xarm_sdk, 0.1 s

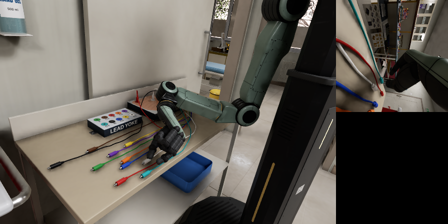R 59 479 50, -27 77 -58, -96 -26 10, 8, tips 20 37 149, 21 75 150, 8 52 90, -13 48 80. Base. Camera -378 748 424, 76 -51 -40, -52 -85 9
arm.set_servo_cartesian([59.3, 479.1, 49.9, 169.8, 54.0, -82.9])
arm.set_gripper_position(56)
arm.move_thumb(19.5, 37.1, 148.8)
arm.move_index(21.2, 75.1, 150.1)
arm.move_middle(7.9, 52.3, 89.6)
arm.move_ring(-13.5, 48.4, 79.7)
base.move(0.0, 0.0, 0.0)

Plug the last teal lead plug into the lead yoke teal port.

arm.set_servo_cartesian([57.7, 482.6, 39.0, 169.4, 54.6, -80.7])
arm.set_gripper_position(54)
arm.move_thumb(19.5, 36.7, 148.7)
arm.move_index(21.0, 75.4, 150.5)
arm.move_middle(8.3, 52.4, 89.8)
arm.move_ring(-13.5, 48.1, 79.4)
base.move(0.2, 0.0, 0.0)
